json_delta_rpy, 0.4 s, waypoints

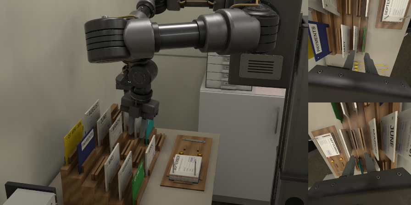R 481 -16 252, 0 0 -100, 100 1 0, 28. L 408 195 258, 14 -8 -99, -98 14 -15, 28. Base. Camera 101 1290 830, 21 -90 -38, -98 -22 0

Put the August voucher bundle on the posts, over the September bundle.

{"right": {"position": {"x": 108.9, "y": -11.5, "z": 46.8}, "rotation": {"roll": 0.0, "pitch": -0.2, "yaw": 0.0}}, "left": {"position": {"x": -0.2, "y": 0.1, "z": 0.3}}}
